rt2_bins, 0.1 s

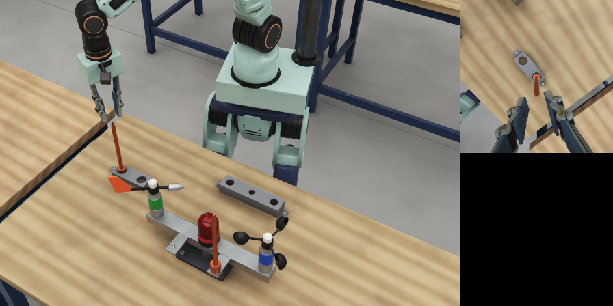R 344 -324 243, 0 0 -100, 76 -65 0, 30. Base. Camera 1316 259 1173, -68 -18 -71, -25 97 0

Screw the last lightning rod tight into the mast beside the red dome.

0 129 128 124 128 128 128 211 128 128 128
